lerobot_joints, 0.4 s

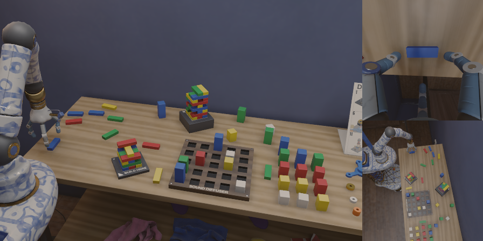R joints 5 33 27 120 -27 33 -112, 433 118 38, 0 0 -100, -89 45 0, 99, tips 0 -58 147, 50 29 147, -50 29 147. Torso joints 524. Base. Camera -642 -711 915, 82 18 -54, 22 -98 0
{"j1.pos": 5.1, "j2.pos": 32.5, "j3.pos": 27.1, "j4.pos": 120.1, "j5.pos": -26.8, "j6.pos": 33.4, "j7.pos": -111.9, "grip.pos": 70, "thumb_x.pos": 0.0, "thumb_y.pos": -57.9, "thumb_z.pos": 146.8, "index_x.pos": 49.7, "index_y.pos": 28.7, "index_z.pos": 146.8, "middle_x.pos": -49.7, "middle_y.pos": 28.7, "middle_z.pos": 146.6, "t1.pos": 523.6, "forward.pos": 0.0, "left.pos": 0.0, "turn_left.pos": 0.0}

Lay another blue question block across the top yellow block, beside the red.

{"j1.pos": 4.3, "j2.pos": 33.7, "j3.pos": 26.3, "j4.pos": 120.0, "j5.pos": -27.6, "j6.pos": 32.4, "j7.pos": -111.0, "grip.pos": 68, "thumb_x.pos": 0.0, "thumb_y.pos": -52.9, "thumb_z.pos": 146.8, "index_x.pos": 47.7, "index_y.pos": 27.7, "index_z.pos": 146.8, "middle_x.pos": -47.7, "middle_y.pos": 27.7, "middle_z.pos": 146.6, "t1.pos": 523.6, "forward.pos": 0.0, "left.pos": 0.1, "turn_left.pos": 0.0}
